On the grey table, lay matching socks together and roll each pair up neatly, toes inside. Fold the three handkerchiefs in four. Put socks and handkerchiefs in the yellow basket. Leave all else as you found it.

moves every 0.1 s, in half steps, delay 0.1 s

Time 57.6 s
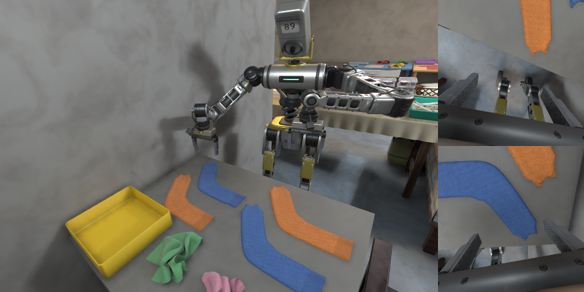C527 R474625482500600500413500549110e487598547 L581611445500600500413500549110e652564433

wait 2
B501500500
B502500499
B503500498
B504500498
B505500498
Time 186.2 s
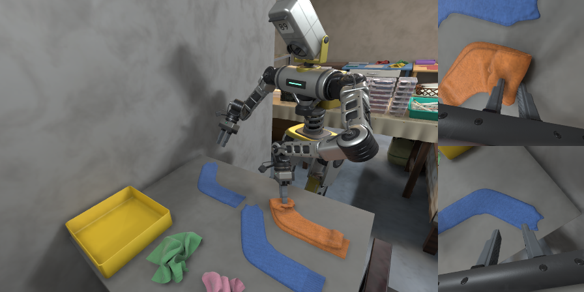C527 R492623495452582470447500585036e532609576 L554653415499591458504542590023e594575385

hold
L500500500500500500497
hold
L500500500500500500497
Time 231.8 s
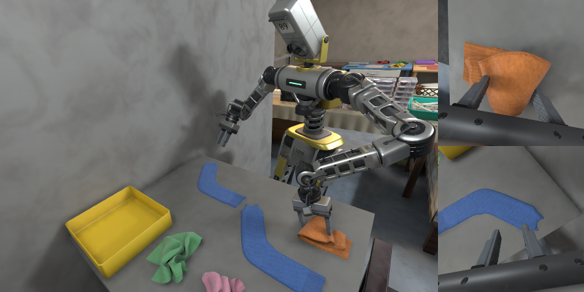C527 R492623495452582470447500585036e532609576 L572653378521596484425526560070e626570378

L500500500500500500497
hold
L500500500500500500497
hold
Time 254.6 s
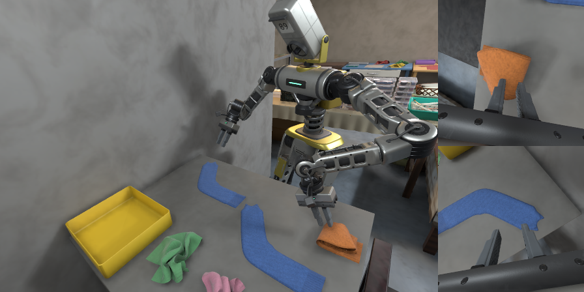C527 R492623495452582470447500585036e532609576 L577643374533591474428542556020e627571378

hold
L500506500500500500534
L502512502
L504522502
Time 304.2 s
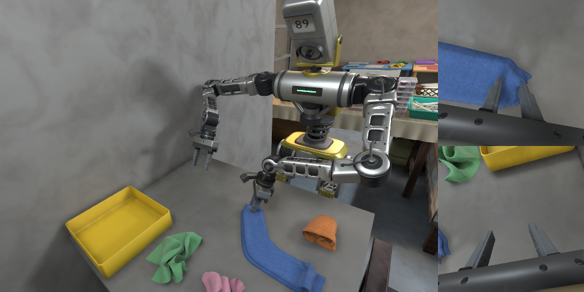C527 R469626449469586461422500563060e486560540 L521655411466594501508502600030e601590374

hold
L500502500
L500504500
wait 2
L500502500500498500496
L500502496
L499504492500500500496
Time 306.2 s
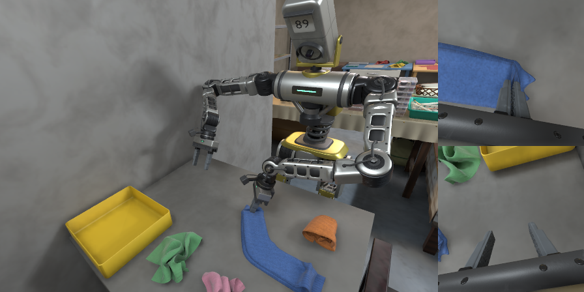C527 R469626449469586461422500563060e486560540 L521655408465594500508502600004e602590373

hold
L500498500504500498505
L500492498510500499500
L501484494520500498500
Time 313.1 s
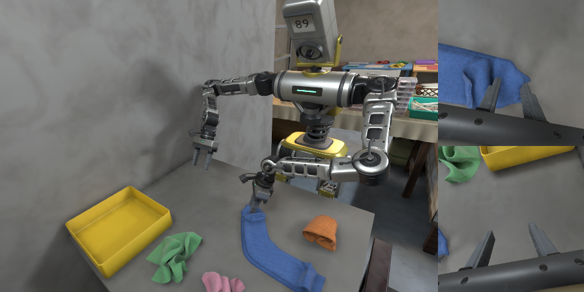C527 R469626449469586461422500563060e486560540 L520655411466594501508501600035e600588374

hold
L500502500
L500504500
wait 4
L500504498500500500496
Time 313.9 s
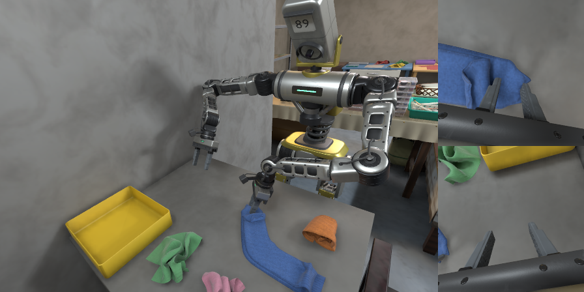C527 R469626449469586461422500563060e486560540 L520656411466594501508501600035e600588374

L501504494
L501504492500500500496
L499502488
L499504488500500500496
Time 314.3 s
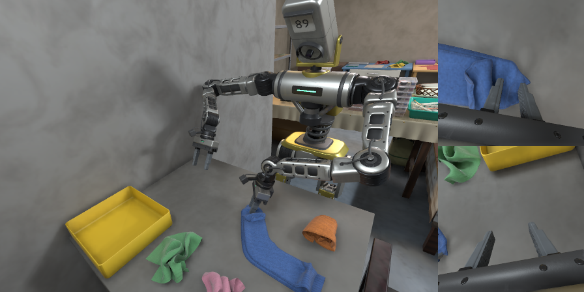C527 R469626449469586461422500563060e486560540 L520656410465594501508501600027e600588373

L499504490
L501504492500500498496
hold
L500504496498498500496
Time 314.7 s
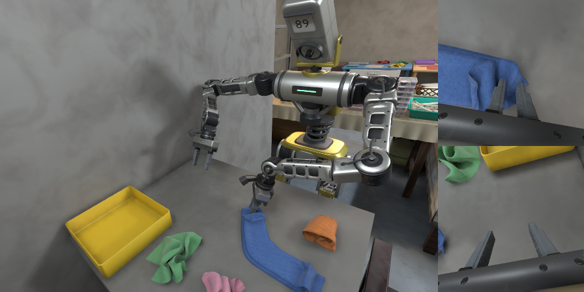C527 R469626449469586461422500563060e486560540 L520656408466594502508501600019e600588373

hold
L502502498500500500496
hold
L500504500500500500497
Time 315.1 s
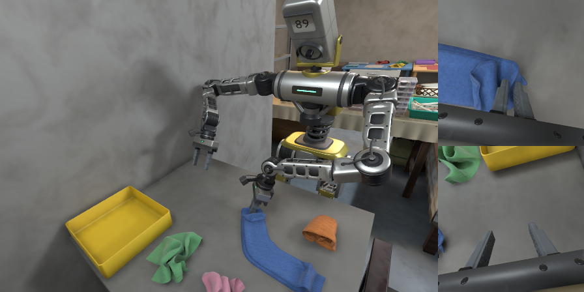C527 R469626449469586461422500563060e486560540 L520656408465594501508502600011e600588373

hold
L500504500500500498497
hold
hold
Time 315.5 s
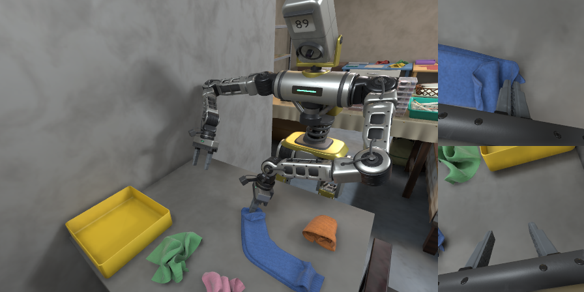C527 R469626449469586461422500563060e486560540 L520656408466594501508502600003e600588373

hold
hold
L500502500500500500505
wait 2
L500496498504500500500
L500492496508500499500
L501482492516500500500
L501472490522500498500
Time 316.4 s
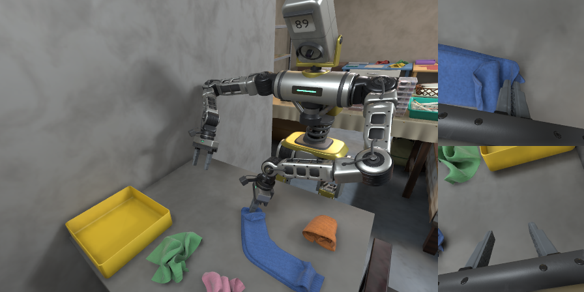C527 R469626449469586461422500563060e486560540 L520655408466594504508499600003e601587372

L499472488526500499500
L498476484526498499500
L498480480528498497500
L498484476530500497500
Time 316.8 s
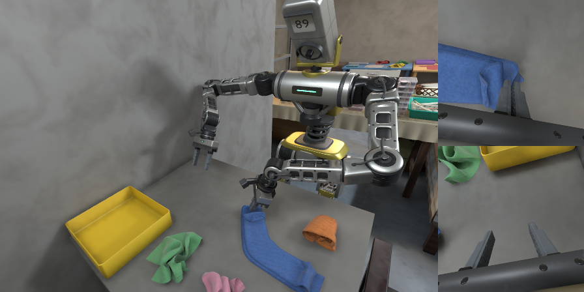C527 R469626449469586461422500563060e486560540 L520649405467592520507481598003e605586369

L499488474530500499500
L499490472528500499500
L499494472528500499500
L497498472526500499500
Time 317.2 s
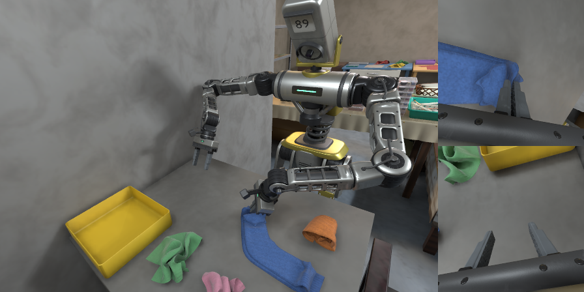C527 R469626449469586461422500563060e486560540 L520646400468586540507460591003e608586369

L497504472524500498500
L497506472522500498500
L499512470522500498500
L499516472522500498500
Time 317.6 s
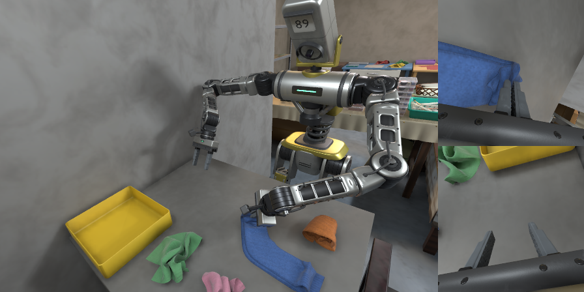C527 R469626449469586461422500563060e486560540 L519647393469577555506444582003e606589371

L498514480516500498500
L499508488510500499500
L499504494
hold
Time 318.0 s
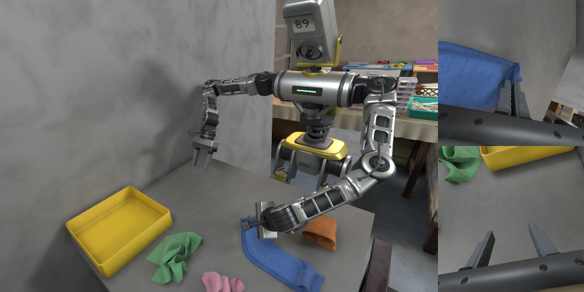C527 R469626449469586461422500563060e486560540 L519649389470570565506433574003e601590374

hold
hold
hold
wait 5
L500498496500500500531
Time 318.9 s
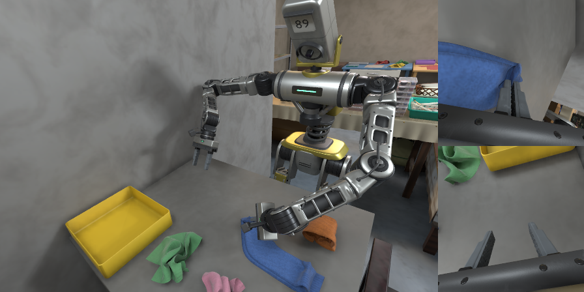C527 R469626449469586461422500563060e486560540 L519649388470570565505433574003e601591374

L499496488498500500500
L498496476490500501500
L497496470480500500500
L498490476472500501500
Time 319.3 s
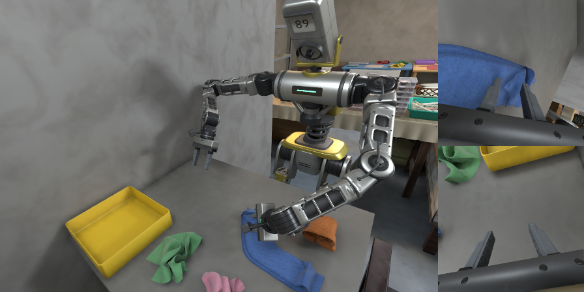C527 R469626449469586461422500563060e486560540 L519649386470572563506436576034e601589374

L499484488470500501500
L500476498472500503500e523472472
L500472500472500503500
L500474500472500503500
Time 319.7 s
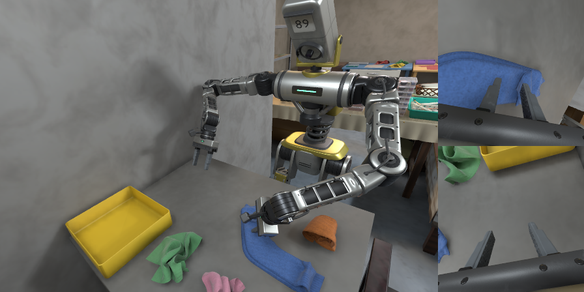C527 R469626449469586461422500563060e486560540 L518646383469583546506453588034e605585369

L500480502472500501500
L501486506472500501500
L503488512470500503500
L504492517470500503500
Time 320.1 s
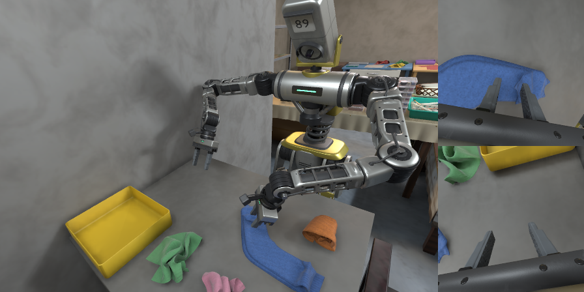C527 R469626449469586461422500563060e486560540 L518641383468590530507471595034e607579365

L502494518472500501500
L502498518472500501500
L502502518472500501500
L502512518472500501500
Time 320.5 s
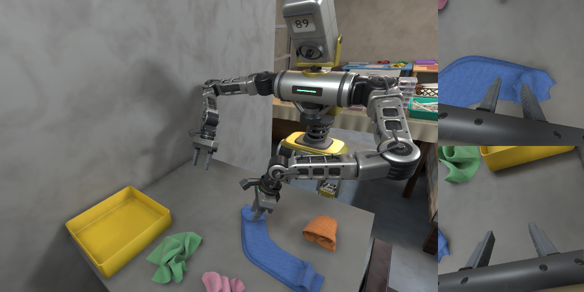C527 R469626449469587461422500563060e486560540 L519640387466594507507495600034e607576364

L500516516472500501500
L501514512480500502500
L499510508488500501500
L500506502494500499500
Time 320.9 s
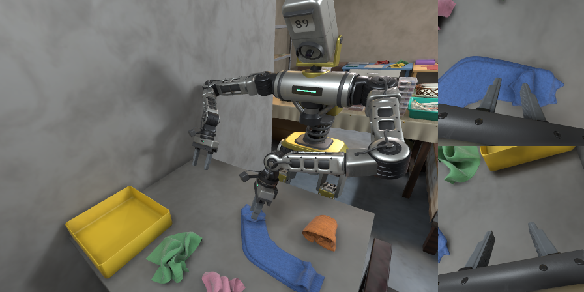C527 R469626449469586461422500563060e486560540 L519642390465593489507515599034e603577366

L500502502
hold
hold
L501500506
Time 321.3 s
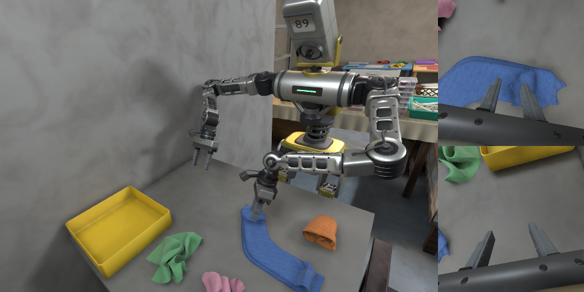C527 R469626449469586461422500563060e486560540 L519643391465593486507517598034e602577367

L500500516504500500500
L501502532506500501500
L502502542508500499500
L501502546510500499500
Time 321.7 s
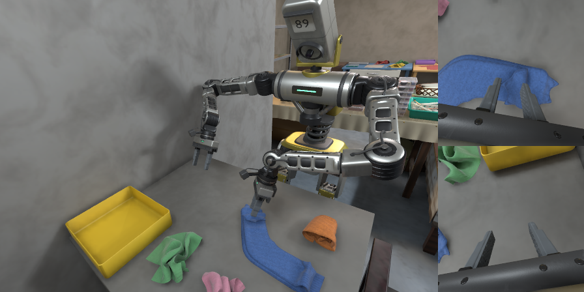C527 R469626449469586461422500563060e486560540 L520643394465593488507515599034e602578367

L502504544510500499500e489504507
L502508542510502501500
L502510538508502501500
L502520536508500499500
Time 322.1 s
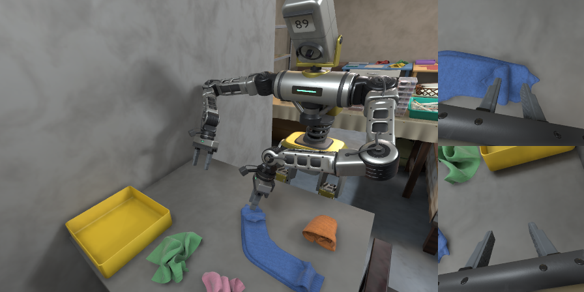C527 R469626449469587461422500563060e486560540 L520644405465594496508507599034e600580369

L503528532508500499500
L502526524
L503518514504500500500
L501508506
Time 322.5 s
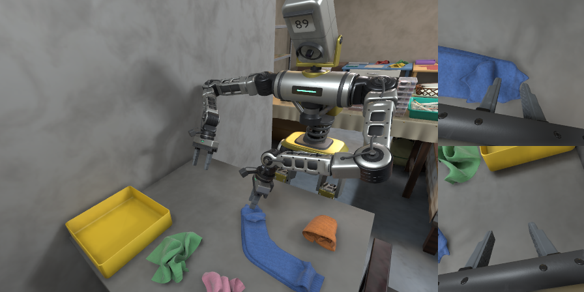C527 R469626449469586461422500563060e486560540 L520649411466594500508503600034e599584371

hold
hold
L500504500
L500510500
L500520502
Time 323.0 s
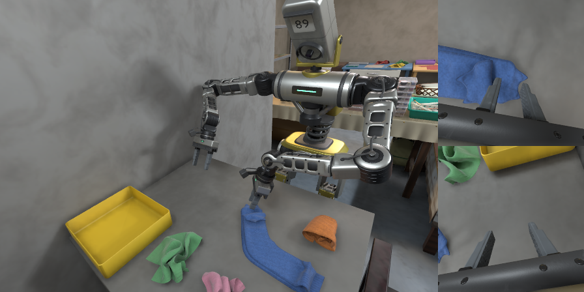C527 R469626449469586461422500563060e486560540 L521650411465594501508502600034e599585372

L500524500498500498500
L500520500
L498512500
L500506500
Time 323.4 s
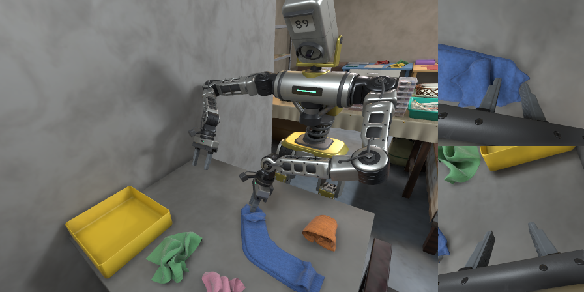C527 R469626449469586461422500563060e486560540 L521654411466594501508502600034e599587373

hold
hold
hold
L500502500
hold
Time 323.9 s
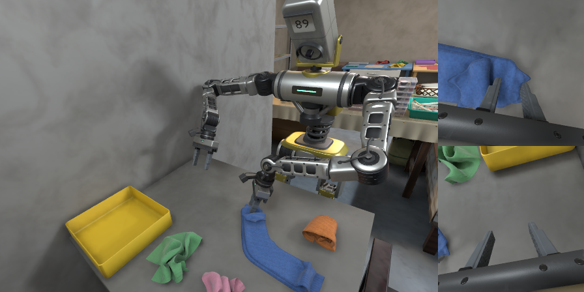C527 R469626449469586461422500563060e486560540 L521655411466594500508502600034e599587374

L500504500
L500504500
L500504500
hold
hold
L500506500
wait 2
L500506500500498500496
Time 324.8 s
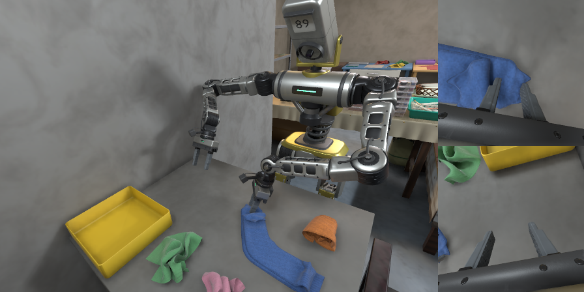C527 R469626449468586461422500563060e486560540 L520656411466594500508502600034e599587374

L500504496
L501504492500500500496
L501504490
L499504488500500498496
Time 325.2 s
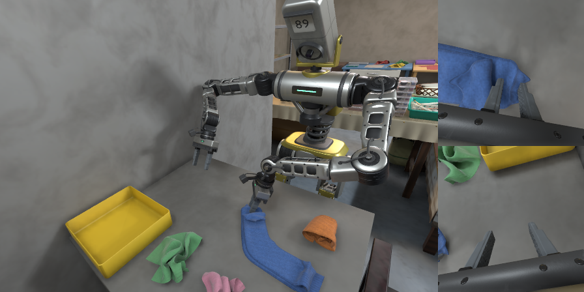C527 R469626449469586461422500563060e486560540 L520656411466594501507502600026e599587373

L499504490
L501504492500500500496
L501504492
L500504496500500500496
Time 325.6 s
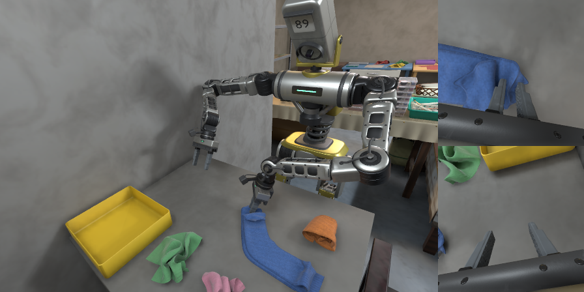C527 R469626449469586461422500563060e486560540 L520656409466594501507502600018e599587373

hold
L500504498500500500496
hold
L500504500500500498497
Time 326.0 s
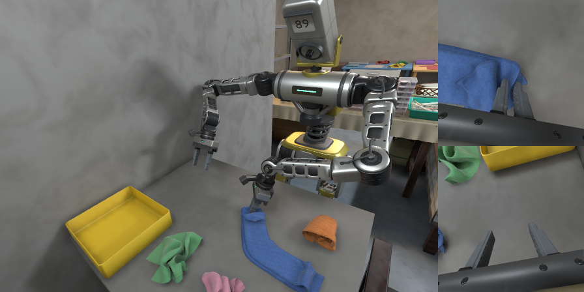C527 R469626449469586461422500563060e486560540 L520656409466594501507502600010e600587373

hold
L500504500500500500497
hold
hold
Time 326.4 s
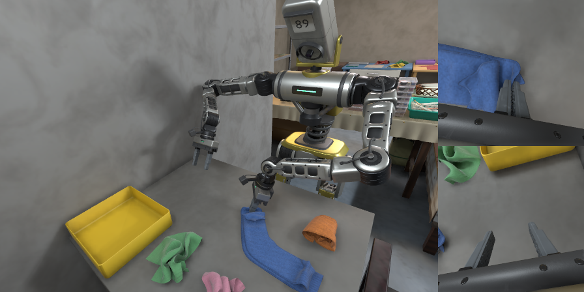C527 R469626449469586461422500563060e486560540 L520656409466594501507502600003e599587373

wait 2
L502504500500500500505
L500500500
L500496500504500498500
L500492498508500499500
L501484494514498499500
L501476490522498498500
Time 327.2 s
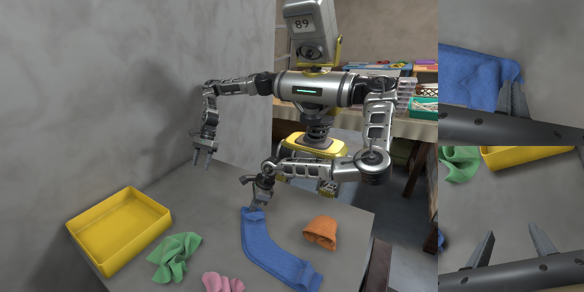C527 R469626449469586461422500563060e486560540 L520655409466594503508499600003e600587372

L499472488524500498500
L498476484524500498500
L498480484524500498500
L498484480524500498500
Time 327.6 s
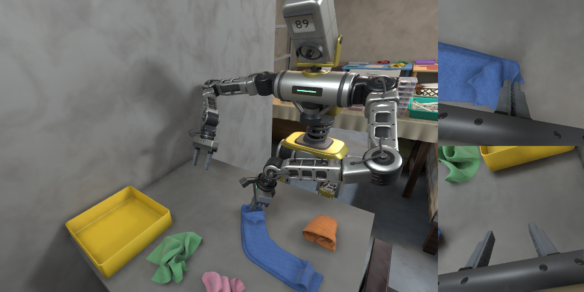C527 R469626449469586461422500563060e486560540 L520650407467593517507485599003e604585369

L498488476524500498500
L499490472524500498500
L499492470524500498500
L497496470524500498500
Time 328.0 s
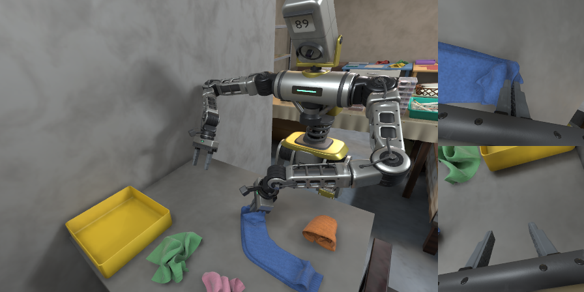C527 R469626449469586461422500563060e486560540 L520647401468588535506465593003e607585368

L497500470522500498500
L499502472520500498500
L499506474518500500500
L499510474518500500500
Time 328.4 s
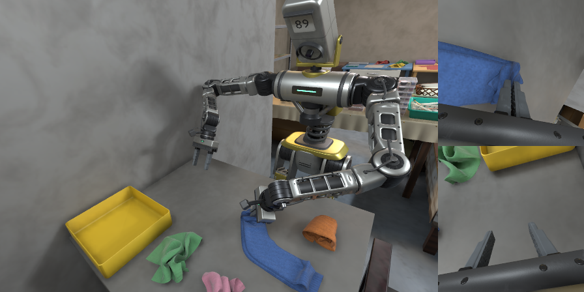C527 R469626449469586461422500563060e486560540 L519646394470581550506450586003e607587369

L497514472518500498500
L497514472516500498500
L498516476514500497500
L498516478512500499500
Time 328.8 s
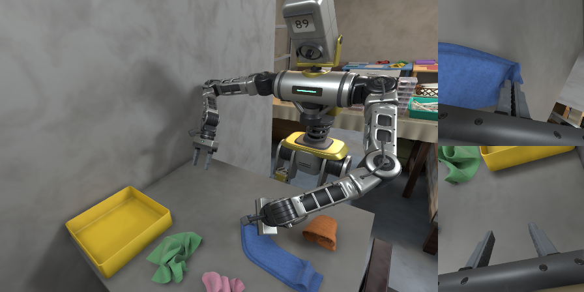C527 R469626449469586461422500563060e486560540 L519649388470574560506438579003e603589372

L500512484508500499500
L499508490504500500500
L498504496502500500500
hold
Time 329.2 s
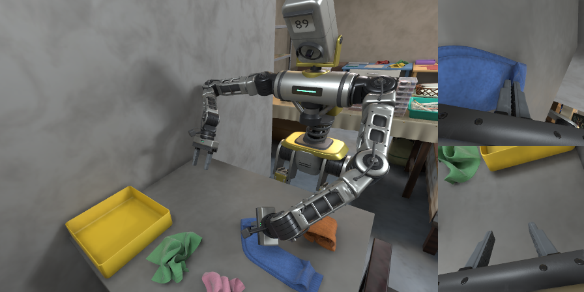C527 R469626449469586461422500563060e486560540 L519651385471570565505433574003e598590376

hold
L500500496
L501500490
L498498484
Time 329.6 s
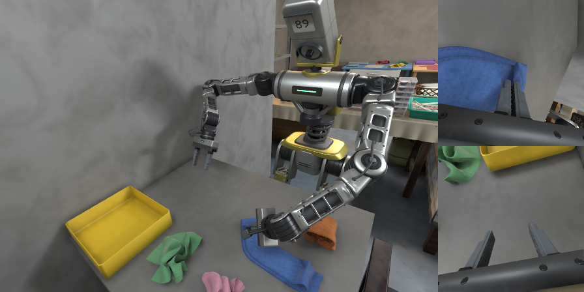C527 R469626449469586461422500563060e486560540 L519651385471570565505433574003e597590376

L496498481
L497500486
L499500490
L501500494
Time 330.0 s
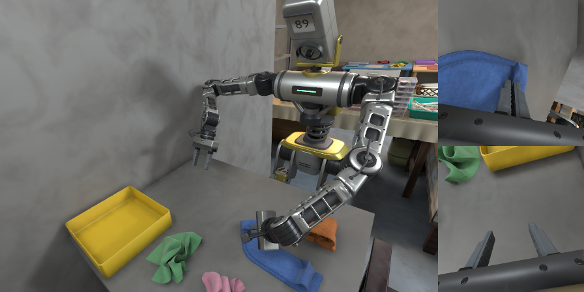C527 R469626449469586461422500563060e486560540 L518651381471570565505433574003e594588377

L500500498
hold
hold
L500496498498500500514
L499492494
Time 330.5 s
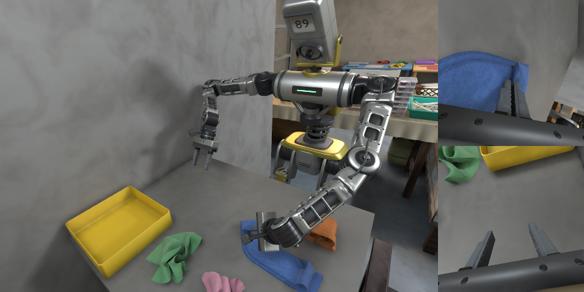C527 R469626449469586461422500563060e486560540 L518651380471570565505433574003e594588377

L500484484496500502500
L498478476492500501500
L499476474490500501500
L498478482488500501500
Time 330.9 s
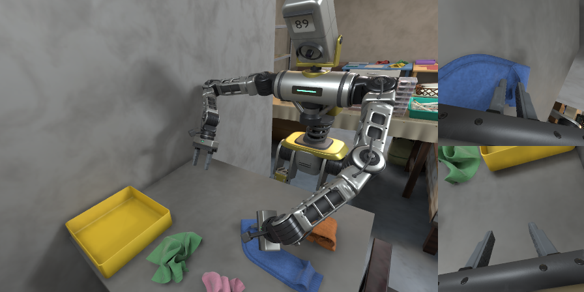C527 R469626449469586461422500563060e486560540 L518647377470573562506437577017e595586375

L499482494480500502500
L500482500474500503500e546484466
L503482506470500503500
L503482510470500503500
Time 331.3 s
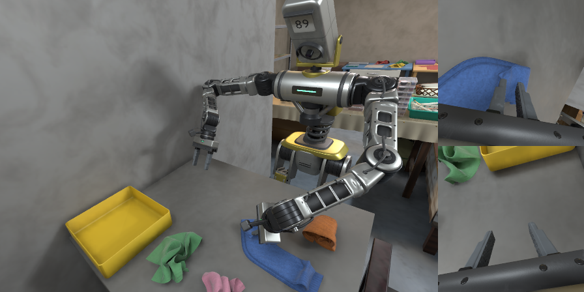C527 R469626449469586461422500563060e486560540 L518644375469580552507448585017e601583370

L502486516470500503500
L502488516470500503500
L502492516470500501500
L500494516470500501500
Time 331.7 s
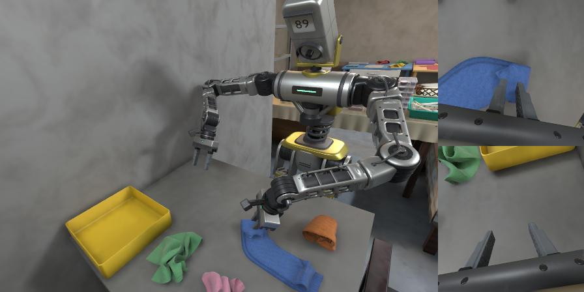C527 R469626449469586461422500563060e486560540 L519641378467590529507472596017e607579365

L502498518470500501500
L502500516468500503500
L502504518468500503500
L502506520470500503500
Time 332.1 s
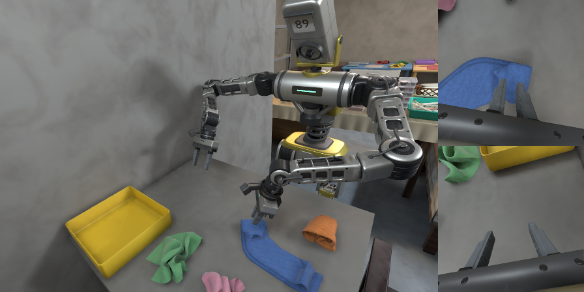C527 R469626449469586461422500563060e486560540 L519640382466594507507495600017e607576364

L502508522470500501500
L500510522472500501500e475496510
L500508518478500502500
L501504512486500503500
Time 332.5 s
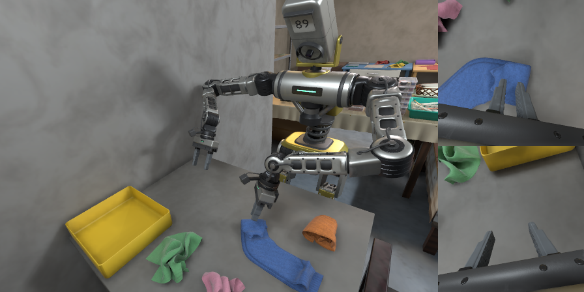C527 R469626449469586461422500563060e486560540 L519642387465593487507516598017e604575365

L500502504494500501500
hold
hold
hold
L500502500502500498540
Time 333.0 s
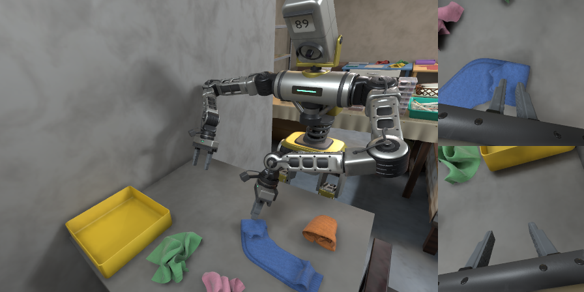C527 R469626449469586461422500563060e486560540 L519642388464592483507521598017e602575366

L500508498508500499540
L498514498516500498540
L498522496520500498540
L498526498518500498540
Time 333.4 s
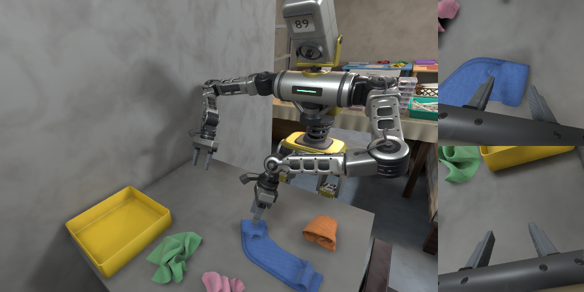C527 R469626449469586461422500563060e486560540 L519644387465593489507515599057e603576366

L500530498512500499516
L500532500
L500534500
L500526500
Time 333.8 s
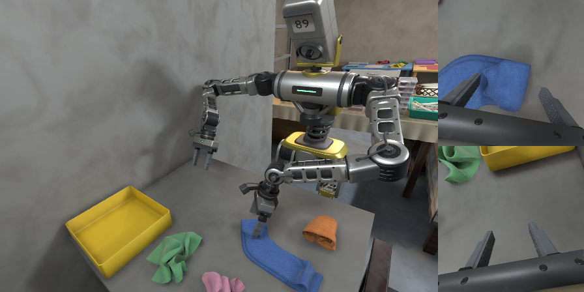C527 R469626449469586461422500563060e486560540 L519650387466594497507505600102e604580367

L500516500
L500508500
hold
L500500500
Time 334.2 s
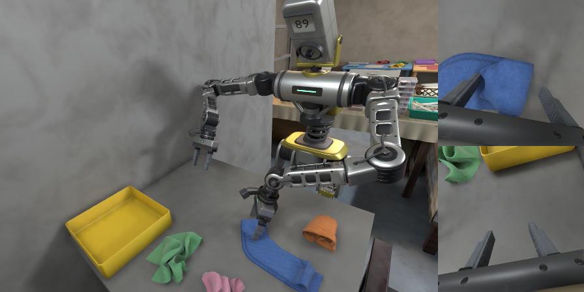C527 R469626449469586461422500563060e486560540 L519654387466594497507506600102e604582368

hold
L500498500500500500497
hold
L500500500500500498497
hold
